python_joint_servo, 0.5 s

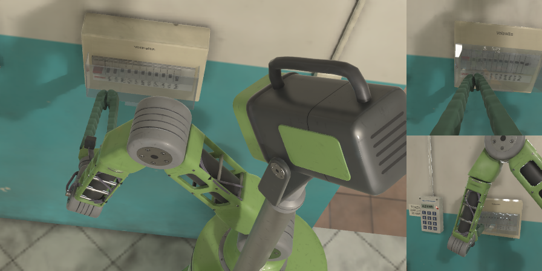R joints -40 34 129 -91 79 149, 610 46 1279, 69 -70 -17, -67 -71 22, 0. Torso joints 180. Camera -170 598 2724, 32 -40 -86, -65 -75 11
arm.servo_j([-0.702, 0.591, 2.246, -1.591, 1.383, 2.605])
arm.gripper.move(0.000)
torso.move(0.180)

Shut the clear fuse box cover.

arm.servo_j([-0.681, 0.603, 2.248, -1.616, 1.373, 2.621])
